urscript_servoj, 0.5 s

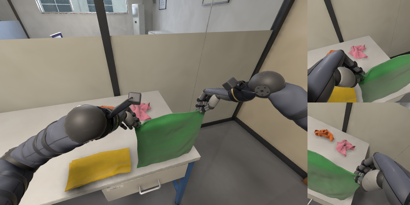R joints 72 61 -54 113 80 -67 38, 538 -193 1122, 2 33 -94, 95 29 12, 0, tips 16 46 121, 20 58 125, 4 55 124, -12 52 122, -27 54 109. L joints 63 32 -48 138 38 -108 99, 462 61 1121, 24 -45 -86, -95 -29 -11, 0, tips 15 -41 125, 22 -49 125, 4 -49 126, -12 -47 121, -28 -49 109. Torso joints 712. Base. Head 0 35. Camera 139 0 1441, 82 0 -57, 0 -100 0
servoj([1.2639, 1.0669, -0.9384, 1.9778, 1.3964, -1.1616, 0.6650]) # right
rq_move(255) # right
set_thumb([0.016, 0.046, 0.121]) # right
set_index([0.020, 0.058, 0.125]) # right
set_middle([0.004, 0.055, 0.124]) # right
set_ring([-0.012, 0.052, 0.122]) # right
set_little([-0.027, 0.054, 0.109]) # right
servoj([1.0976, 0.5524, -0.8400, 2.4112, 0.6697, -1.8766, 1.7212]) # left
rq_move(255) # left
set_thumb([0.015, -0.041, 0.125]) # left
set_index([0.022, -0.049, 0.125]) # left
set_middle([0.004, -0.049, 0.126]) # left
set_ring([-0.012, -0.047, 0.121]) # left
set_little([-0.028, -0.049, 0.109]) # left
set_torso([0.712])
set_base([0.000, 0.000, 0.0000])
set_head([0.0010, 0.6098])

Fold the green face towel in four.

servoj([1.2243, 1.1716, -0.9337, 2.0937, 1.4354, -1.1668, 0.6972]) # right
set_thumb([0.019, 0.068, 0.110]) # right
set_index([0.020, 0.041, 0.118]) # right
set_middle([0.004, 0.048, 0.121]) # right
set_ring([-0.012, 0.053, 0.121]) # right
servoj([1.2025, 0.5831, -1.0014, 2.5045, 0.7534, -1.8864, 1.9505]) # left
set_thumb([0.019, -0.075, 0.107]) # left
set_index([0.019, -0.031, 0.117]) # left
set_middle([0.005, -0.039, 0.121]) # left
set_base([0.000, 0.000, 0.0002])
